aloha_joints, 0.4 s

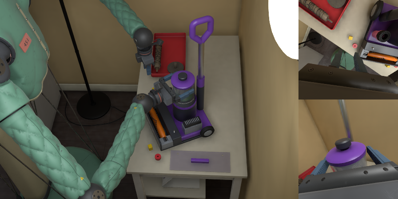R joints 38 33 -80 108 -53 -43 99, 718 65 263, 86 51 0, 51 -86 -1, 110. L joints 31 53 -61 121 51 -88 80, 550 239 171, 0 0 -100, 34 -94 0, 36. Torso joints 864. Base. Camera 692 -1118 1652, -7 62 -78, 100 1 -8
[0.545, 0.925, -1.069, 2.116, 0.895, -1.535, 1.395, 0.32, 0.658, 0.580, -1.393, 1.885, -0.931, -0.746, 1.728, 1.00, 0.864, 0.000, 0.000, 0.000]

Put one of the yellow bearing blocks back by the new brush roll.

[0.513, 0.880, -1.098, 2.004, 0.838, -1.459, 1.351, 0.32, 0.612, 0.668, -1.418, 2.007, -0.914, -0.799, 1.697, 1.00, 0.864, 0.000, 0.000, 0.000]
